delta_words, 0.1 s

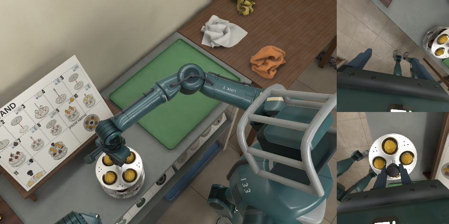R -189 1092 462, -2 100 -1, -81 -1 58, 33. L -225 989 164, 0 100 0, 28 0 96, 110. Base. Camera 1292, -1 86 52, 100 1 0

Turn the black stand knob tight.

R right 2 down 2 away 1 cw 29 tipright 1 close 4 L right 0 B500500500
